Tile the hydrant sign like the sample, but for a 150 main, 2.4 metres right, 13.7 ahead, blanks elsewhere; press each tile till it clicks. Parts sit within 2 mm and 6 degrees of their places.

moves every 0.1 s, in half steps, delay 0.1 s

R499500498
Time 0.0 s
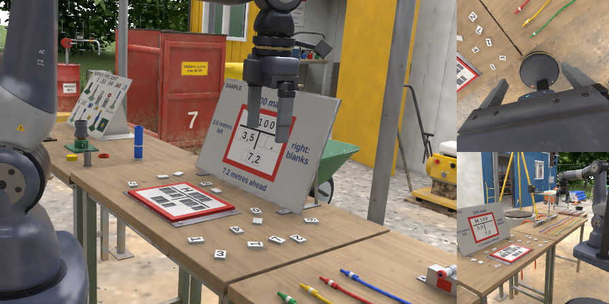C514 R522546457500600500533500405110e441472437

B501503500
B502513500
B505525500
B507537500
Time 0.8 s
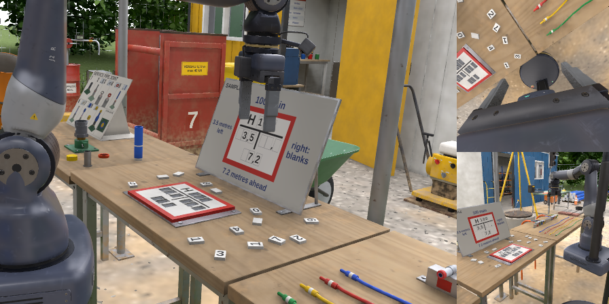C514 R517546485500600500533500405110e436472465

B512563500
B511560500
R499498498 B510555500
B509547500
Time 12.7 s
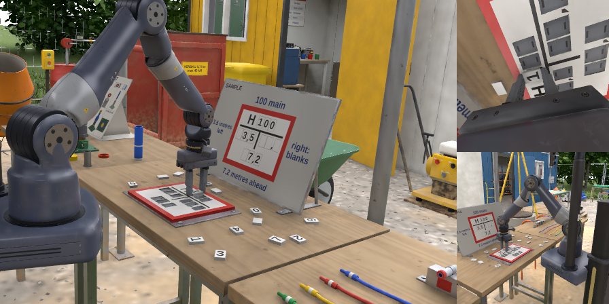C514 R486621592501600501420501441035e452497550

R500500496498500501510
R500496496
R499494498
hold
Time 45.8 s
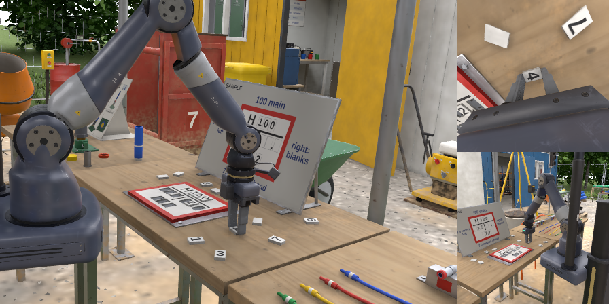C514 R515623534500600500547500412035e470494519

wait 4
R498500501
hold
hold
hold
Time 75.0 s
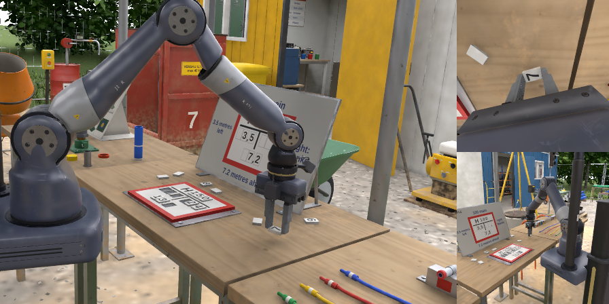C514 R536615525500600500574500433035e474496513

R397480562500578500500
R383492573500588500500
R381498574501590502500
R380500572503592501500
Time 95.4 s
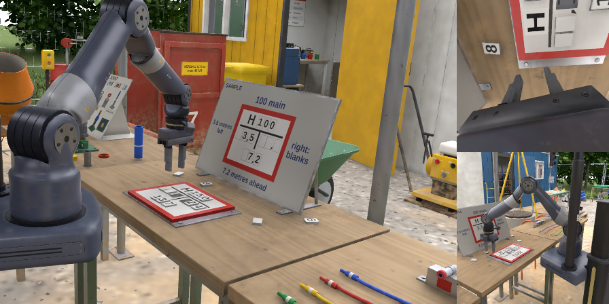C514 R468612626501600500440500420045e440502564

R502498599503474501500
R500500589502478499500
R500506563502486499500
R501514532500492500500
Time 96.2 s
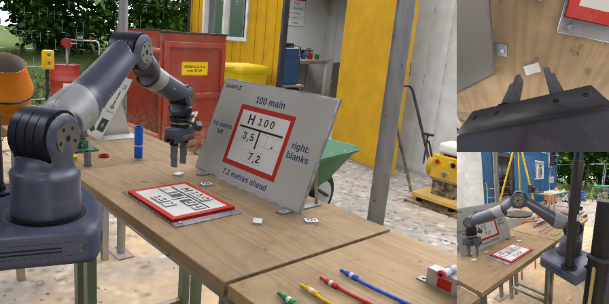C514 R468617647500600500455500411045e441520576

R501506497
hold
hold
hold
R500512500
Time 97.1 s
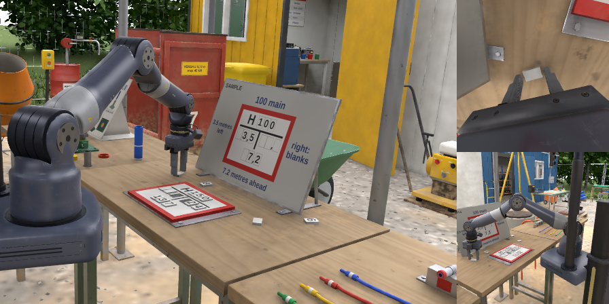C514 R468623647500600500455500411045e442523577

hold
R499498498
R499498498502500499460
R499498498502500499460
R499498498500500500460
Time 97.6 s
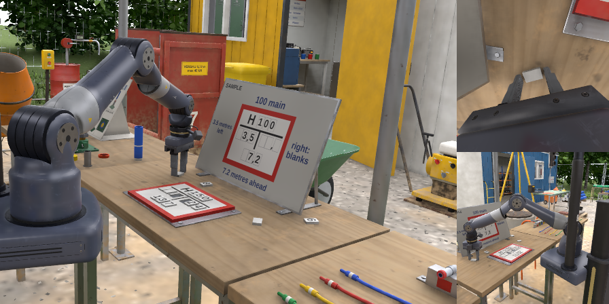C514 R468623647501600501455501411039e441523577

R499498498500500500464
hold
hold
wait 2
R501476497
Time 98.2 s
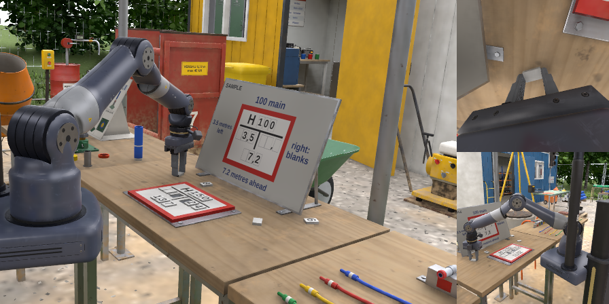C514 R468623647501600500455501411035e441523577

R500454493
R501448474501504502500
R501458451500510500500
R504468418500518500500
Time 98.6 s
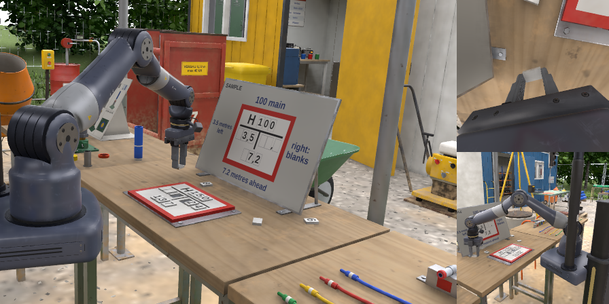C514 R469614642500600501452501413035e441514572

R507480391498524501500
R508490374498528501500
R506498375500528500500
R509500371500528500500
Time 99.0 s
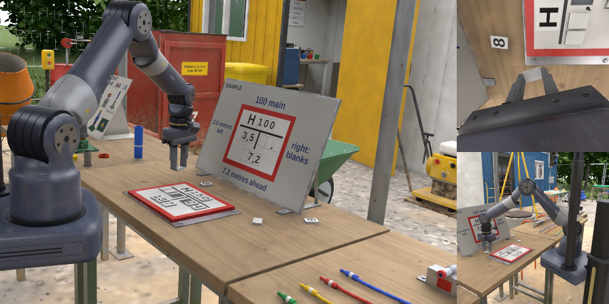C514 R470612617500600501435501424035e441498558

R508498374497526499500
R506498382497524499500
R506500394500524500500
R505508427500516500500
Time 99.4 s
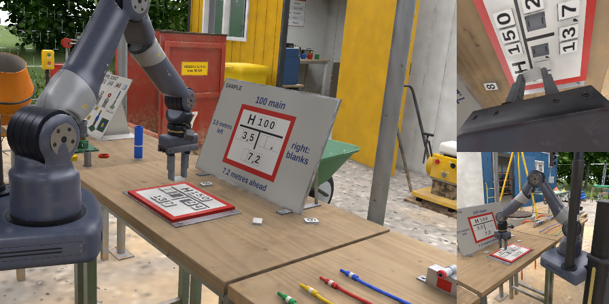C514 R472612591501600501422501437035e442488545

R503514458498508501500
R500518484
R499520494500502500500
R499518498
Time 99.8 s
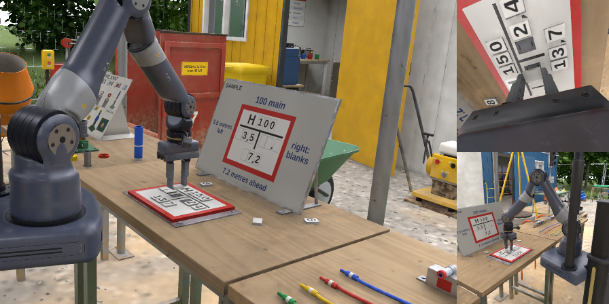C514 R472615586500600500420500441035e443488545

R501514497
hold
R499500498
hold
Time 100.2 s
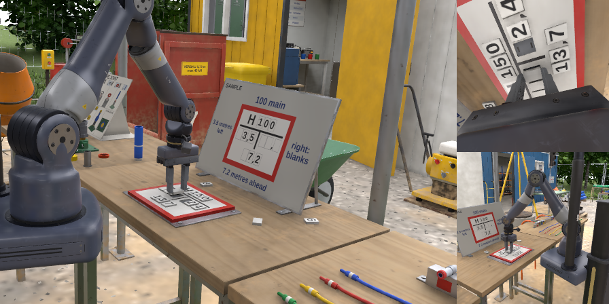C514 R472617586500600500419500441035e444489546

hold
R501504497
R501510497499500498500
R501512497
R499512498
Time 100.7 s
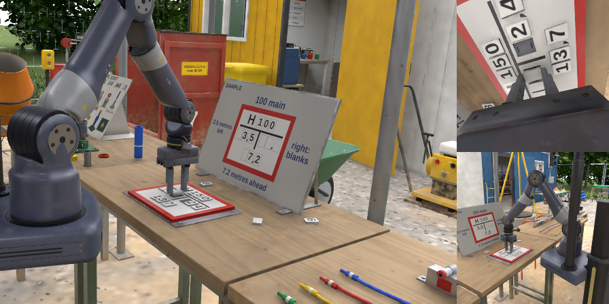C514 R473619586501600500419501441035e445490547

R498516497
R499518498
R499524498
R499530498
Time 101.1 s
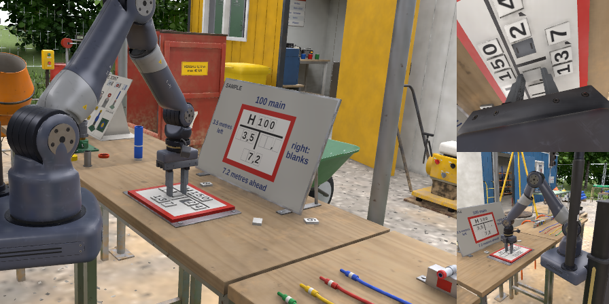C514 R472620586501600500419501441035e445491548

R501530497
hold
hold
R499514498
R499500498500500500510
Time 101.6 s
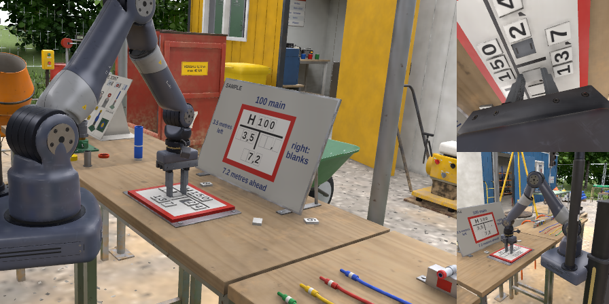C514 R472621586501600500420501441035e445491548

R499498498
hold
R501496497
hold
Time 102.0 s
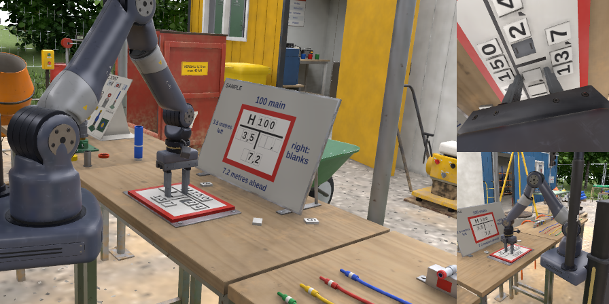C514 R472621586501600500420501441045e445491548

hold
hold
R499482498
R502466496500498500500
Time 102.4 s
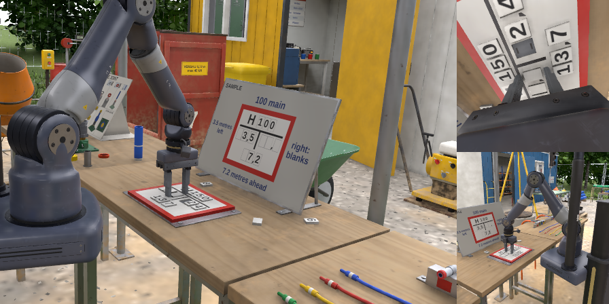C514 R472619586501600500420501441045e445490547

R518462484500492500500
R544468469500482500500
R577478449501470502500
R601486435501460502500
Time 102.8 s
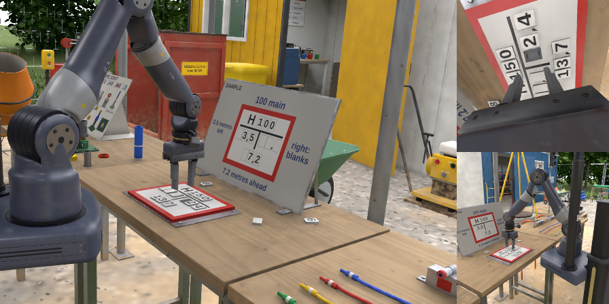C514 R482612580501600500428501430045e447487540

R611494428500456500500
R616496425500452500500
R616498425500452500500
R612500426499454498500
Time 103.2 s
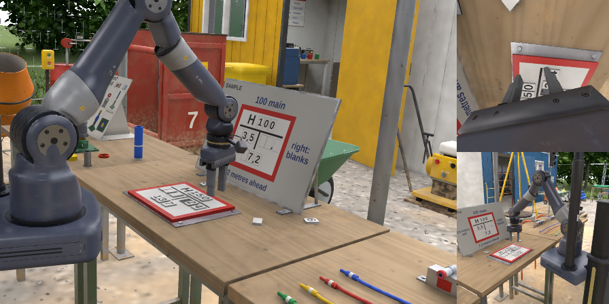C514 R507611565500600501456501410045e459490532

R607500429499456498500
R596500438499460498500
R568506457500472500500
R535514477500486500500
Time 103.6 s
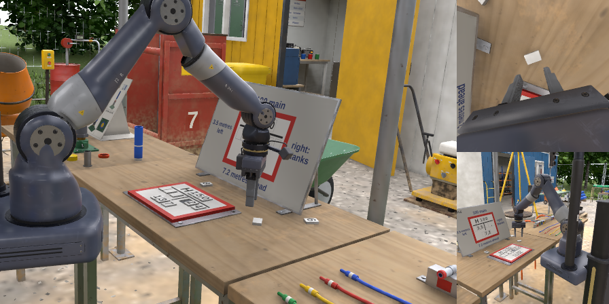C514 R527612552500600501483501402045e470496526

R513520490499494498500
R502520496
R497518499
R497514499
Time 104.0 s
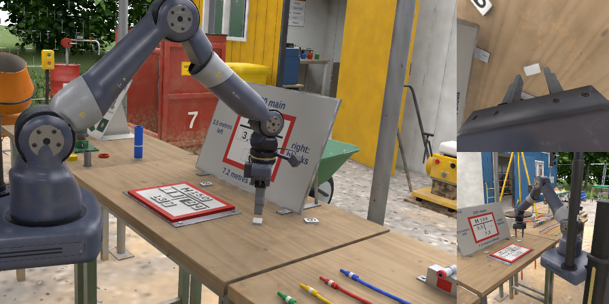C514 R529617551500600500485500401045e473499526

hold
hold
hold
R498514501
R498528501
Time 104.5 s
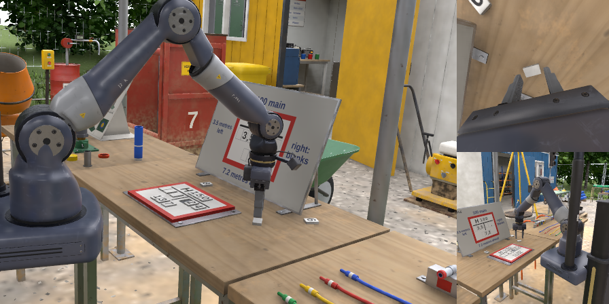C514 R529618551500600500485500401045e474500527

R498528501
R499518498
hold
R499500498
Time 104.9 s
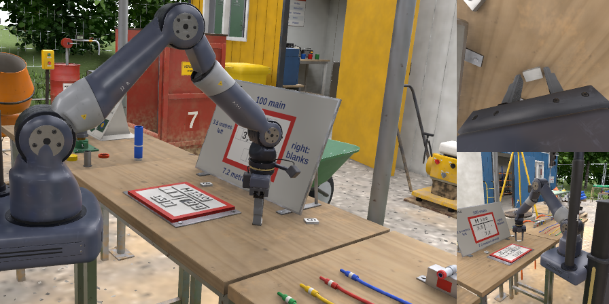C514 R529623551500600500485500401045e476502528

R497498499500500500460
R497498499500500500460
R499498498500500500460
R499500498500500500490
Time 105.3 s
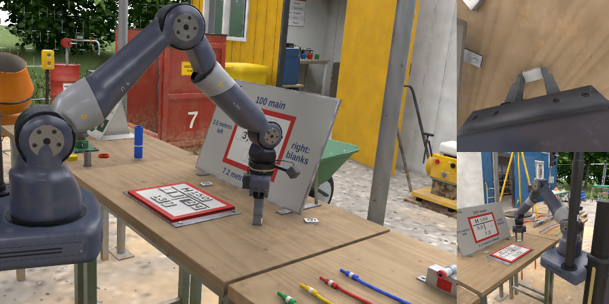C514 R529623551500600500485500401035e476502528

R499500498500500500490
R499500498500500500490
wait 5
R499476498
R496454500500502500500
R479450508502510499500
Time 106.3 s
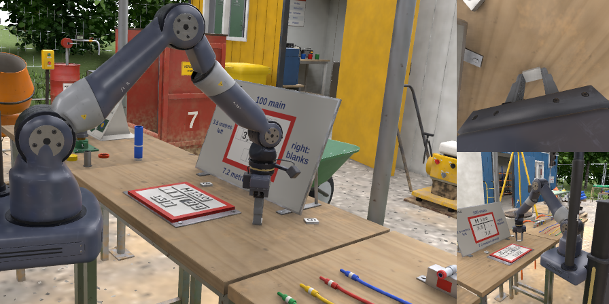C514 R529620551500600500485500401035e474500527

R459458518500518500500
R435470532500530500500
R413480545500540500500
R400490551500546500500
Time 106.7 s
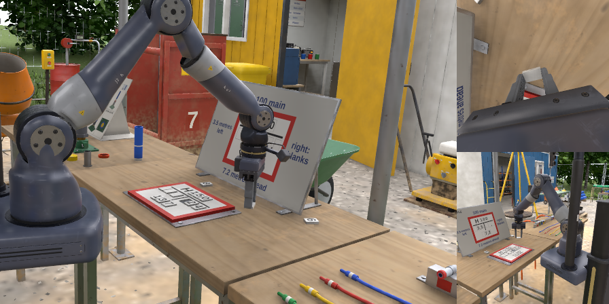C514 R518612557501600500468501405035e464492529

R399496549501546502500
R399500549501546502500
R399500549500546500500
R407500547500544500500
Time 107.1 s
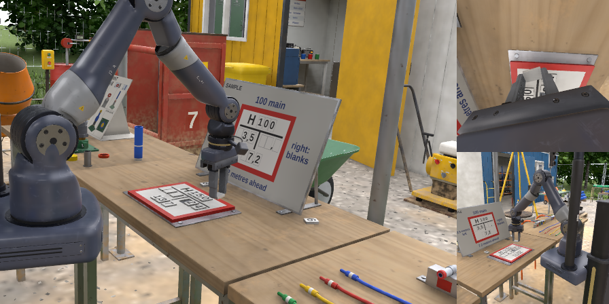C514 R496612568500600500438500422035e453487534

R417498541501540502500
R442504528501528502500
R469512514503514501500
R486518504501506502500
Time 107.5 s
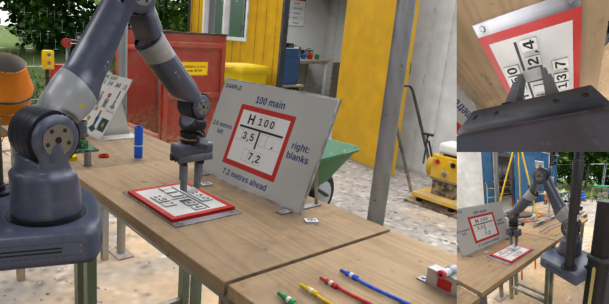C514 R481612575500600500421500439035e447486538

R496520500500502500500
R502516499
R501514497
hold
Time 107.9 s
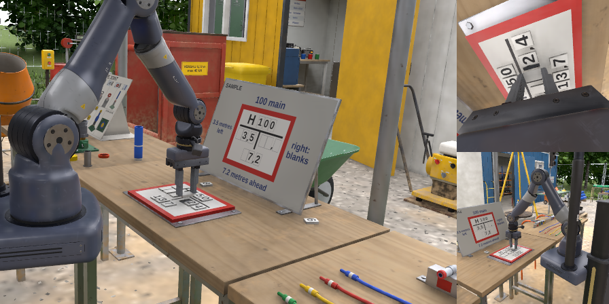C514 R480617576500600500420500441035e448488540

hold
hold
R499506498
R499512498
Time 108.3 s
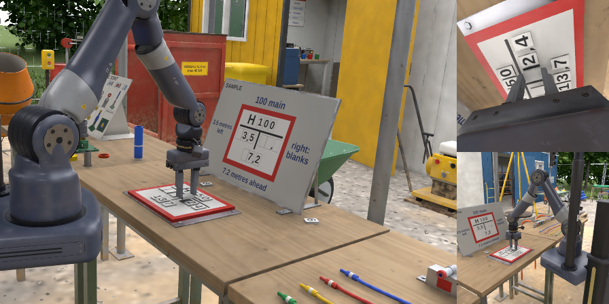C514 R480618576500600500420500440035e449488541

R501512497
R501512497
R499514498
R499516498
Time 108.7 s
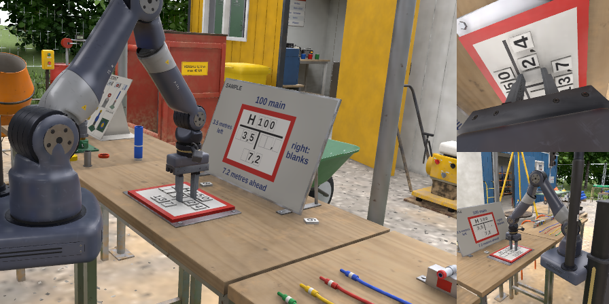C514 R480620576500600500420500440035e450490542

R499524498
R499530498
R499530498
hold
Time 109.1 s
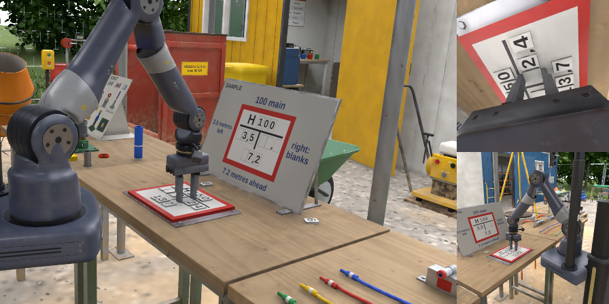C514 R480621576501600501420501441035e450490542

hold
R499514498
R499500498501500502510
R499496498
R499496498500500500500
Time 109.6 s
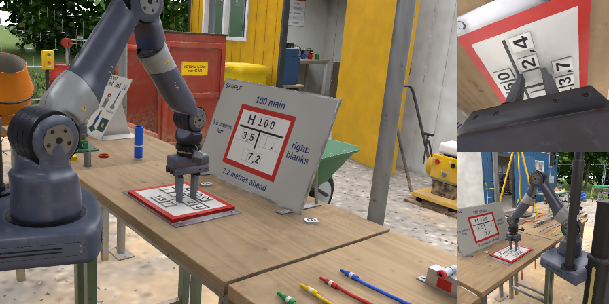C514 R480621576500600501420500441044e450490542

hold
hold
hold
R501484497
R498468497
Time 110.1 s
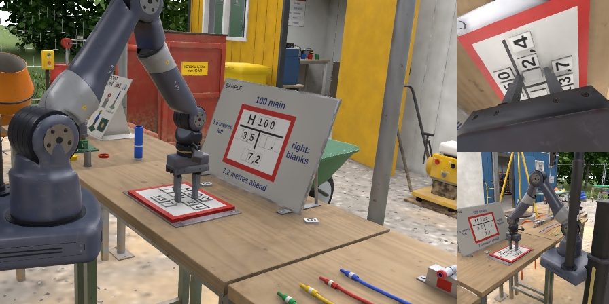C514 R480619576500600501420500440045e449489541

R493446492
R485430483
R471420468
R460420454
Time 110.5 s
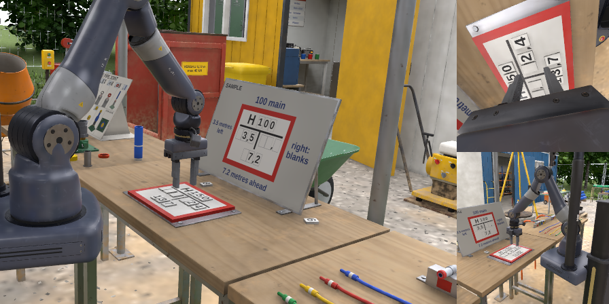C514 R477605572500600501420501441045e441481532

R451428446
R450440444
R457456451
R469472465
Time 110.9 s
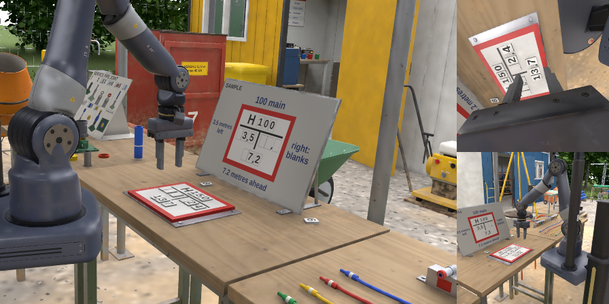C514 R467592561500600501420501440045e427473517

R483486480
hold
hold
hold
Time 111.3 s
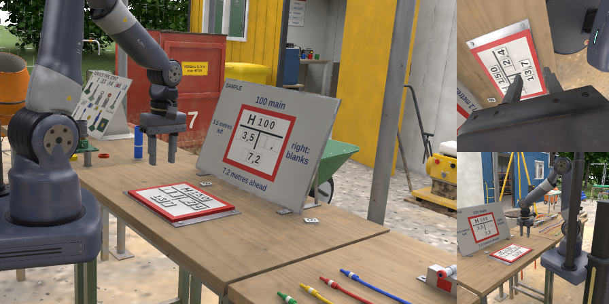C514 R465590559500600501420501440045e425472514

hold
hold
R500500500
hold
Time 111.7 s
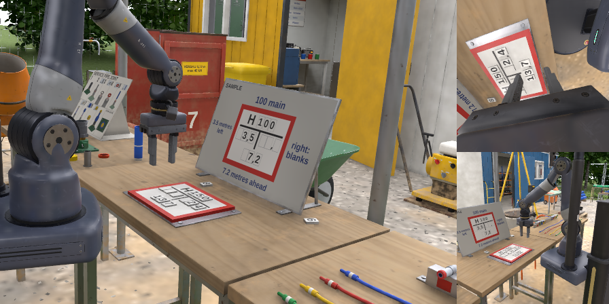C514 R465590559500600501420500441045e425472514

R502500499
hold
hold
hold
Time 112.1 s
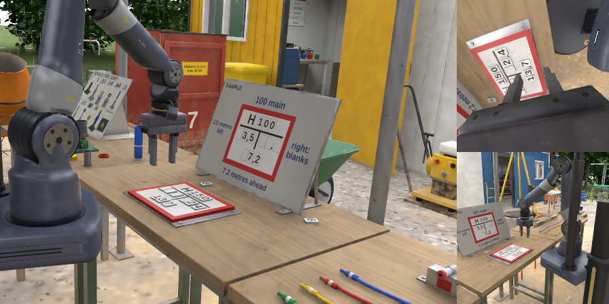C514 R465590559500600501420500440045e425472514

done
